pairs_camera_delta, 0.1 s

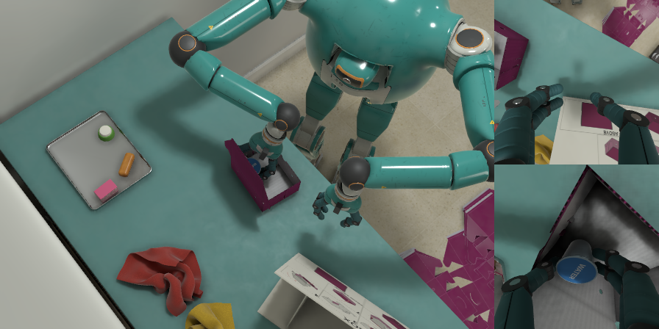R 9 8 1736, -37 54 76, 90 42 14, 46, tips 0 -32 145, 12 31 147, -12 31 147. L 219 134 1590, -9 49 87, 88 45 -17, 40, tips 0 29 145, 12 -28 147, -12 -28 146. Base. Camera 1624, 4 -42 -91

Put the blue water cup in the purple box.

R: position x=+0 y=-1 z=+0 grip=+4 thumb thumb_x=+0 thumb_y=-3 thumb_z=+0 index index_x=+0 index_y=+3 index_z=+0 middle middle_x=+0 middle_y=+3 middle_z=+0 | L: position x=+0 y=+0 z=+0 thumb thumb_x=+0 thumb_y=+0 thumb_z=+0 index index_x=+0 index_y=+0 index_z=+0 middle middle_x=+0 middle_y=+0 middle_z=+0 | base forward=+0 left=+0 turn_left=+0.0
